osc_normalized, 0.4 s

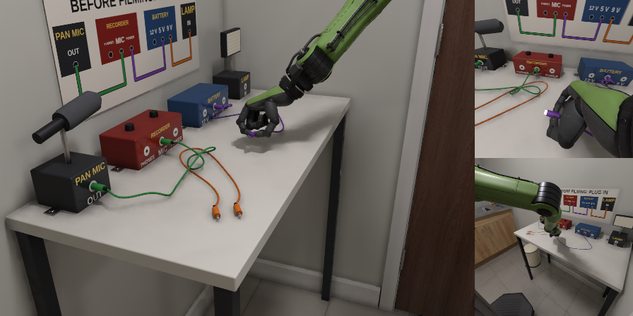R 382 -504 34, 35 30 -89, 61 -79 -2, 1, tips 18 36 105, 19 59 108, 6 45 63, -10 42 56. Base. Camera 718 401 419, -28 -87 -41, -95 32 -2

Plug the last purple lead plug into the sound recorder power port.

[-0.006, -0.007, 0.000, 0.000, 0.000, 0.000, 1.00, 0.000, 0.000, 0.000, 0.000, 0.000, 0.000, 0.000, 0.000, 0.000, 0.000, 0.000, 0.000, 0.484, -0.051, -0.345]
